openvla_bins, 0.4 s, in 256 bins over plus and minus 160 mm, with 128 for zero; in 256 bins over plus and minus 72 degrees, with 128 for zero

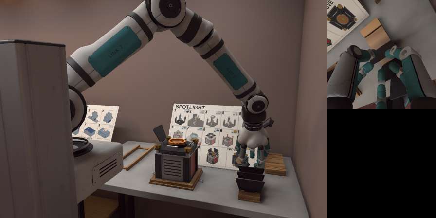R 328 188 940, 14 86 50, -32 51 -80, 35, tips 0 -25 147, 24 -8 147, 15 20 147, -15 21 147, -24 -8 147. Base. Camera 1262, -1 -99 -17

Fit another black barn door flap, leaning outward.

127 129 129 128 128 128 56 128 128 128 128 128 128 128 128 128 128 128 128 128 128 128 128 128 128
